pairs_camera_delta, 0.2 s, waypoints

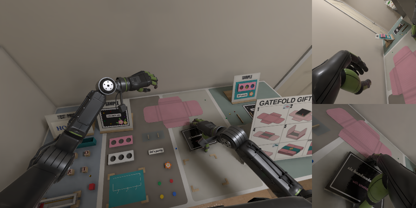R 212 166 671, -6 65 76, -28 -74 61, 96, tips 15 -25 116, 21 118 117, 4 119 118, -13 119 114, -28 116 94. L -22 -78 652, 40 13 91, -83 48 29, 20, tips 15 -30 124, 21 -64 125, 4 -65 125, -12 -65 121, -27 -67 109. Base. Head -7 49. Camera 1424, 0 -65 -76

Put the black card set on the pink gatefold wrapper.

R: position x=+0 y=+3 z=+3 rotation rx=+0.1 ry=+0.0 rz=+0.0 thumb thumb_x=+0 thumb_y=+0 thumb_z=+0 index index_x=+0 index_y=+0 index_z=+0 middle middle_x=+0 middle_y=+1 middle_z=+0 little little_x=+0 little_y=+0 little_z=+0 | L: position x=+0 y=+0 z=+0 grip=+1 thumb thumb_x=+0 thumb_y=+1 thumb_z=+0 index index_x=+0 index_y=+0 index_z=+0 middle middle_x=+0 middle_y=+0 middle_z=+0 ring ring_x=+0 ring_y=+0 ring_z=+0 little little_x=+0 little_y=+0 little_z=+0 | base forward=+0 left=+0 turn_left=+0.0
